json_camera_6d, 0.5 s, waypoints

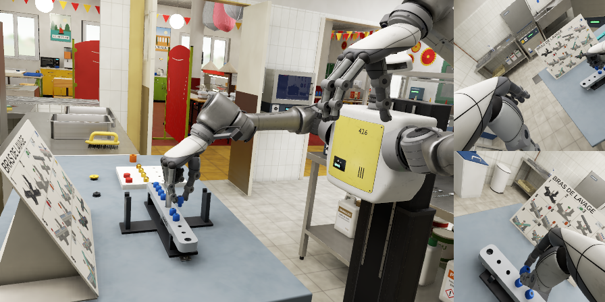R -114 109 881, -8 97 23, -80 7 -59, 3, tips 16 37 134, 18 65 136, 7 48 68, -11 47 60. L 210 -63 598, -8 97 23, 92 -1 38, 104, tips 9 10 133, 25 -112 135, 7 -113 135, -11 -113 131. Base. Camera 440, 9 -97 -23
{"right": {"position": [-0.114, 0.109, 0.881], "rotation": [0.590, 0.234, -0.773, -0.803, 0.074, -0.591], "gripper": 0.003, "thumb": [0.016, 0.037, 0.134], "index": [0.018, 0.065, 0.136], "middle": [0.007, 0.048, 0.068], "ring": [-0.011, 0.047, 0.060]}, "left": {"position": [0.210, -0.063, 0.598], "rotation": [-0.376, -0.242, 0.895, 0.923, -0.009, 0.385], "gripper": 0.104, "thumb": [0.009, 0.010, 0.133], "index": [0.025, -0.112, 0.135], "middle": [0.007, -0.113, 0.135], "ring": [-0.011, -0.113, 0.131]}, "base": [0.000, 0.000, 0.000]}

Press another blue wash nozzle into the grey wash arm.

{"right": {"position": [-0.112, 0.153, 0.870], "rotation": [0.597, 0.231, -0.768, -0.798, 0.070, -0.599], "gripper": 0.000, "thumb": [0.021, 0.057, 0.127], "index": [0.021, 0.044, 0.128], "middle": [0.007, 0.047, 0.068], "ring": [-0.011, 0.046, 0.061]}, "left": {"position": [0.210, -0.064, 0.599], "rotation": [-0.375, -0.243, 0.895, 0.923, -0.009, 0.385], "gripper": 0.104, "thumb": [0.009, 0.010, 0.133], "index": [0.025, -0.112, 0.135], "middle": [0.007, -0.113, 0.135], "ring": [-0.011, -0.113, 0.131]}, "base": [0.000, 0.000, 0.000]}
